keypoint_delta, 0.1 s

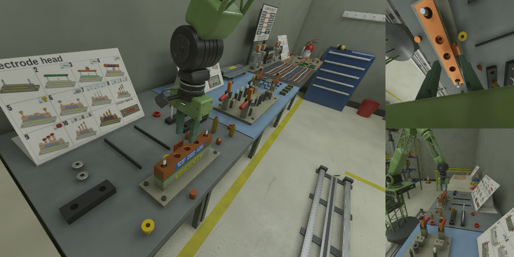R 17 317 433, 0 100 0, -72 0 69, 42. Base. Camera 446, 7 55 83, 99 -12 0

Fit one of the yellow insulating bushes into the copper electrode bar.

R493500502494501494508501506 B500500500
